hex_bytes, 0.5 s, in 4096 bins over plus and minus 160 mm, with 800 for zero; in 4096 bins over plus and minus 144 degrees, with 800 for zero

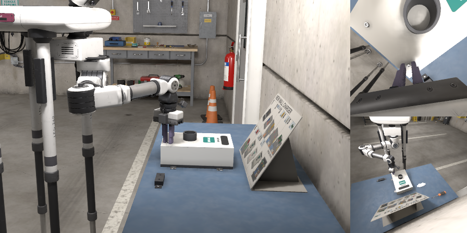R -21 483 1539, 1 100 1, 84 0 -54, 16. Base. Camera 584, 0 24 97, 100 -1 0

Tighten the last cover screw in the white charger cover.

8048028017FE7FD70AD75800800800
